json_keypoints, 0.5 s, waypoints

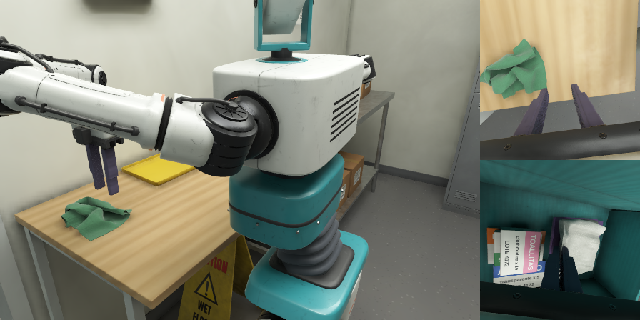R 318 -600 39, -2 -42 -91, -4 -91 42, 3. L 447 171 158, 0 0 -100, -100 5 0, 44. Base. Camera -230 632 536, 49 -78 -38, -85 -53 -1
{"right": {"points": [319.9, -550.2, 148.4, 318.0, -590.1, 34.7, 317.0, -610.9, 44.3]}, "left": {"points": [447.4, 171.1, 277.7, 415.3, 172.9, 157.8, 479.3, 169.7, 157.7]}, "base": [0.0, 0.0, 0.000]}

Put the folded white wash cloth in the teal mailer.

{"right": {"points": [319.6, -549.1, 148.7, 318.0, -581.3, 31.6, 316.4, -615.8, 47.3]}, "left": {"points": [448.3, 171.2, 277.9, 415.0, 173.0, 158.2, 479.0, 169.7, 157.5]}, "base": [0.0, -0.1, 0.000]}
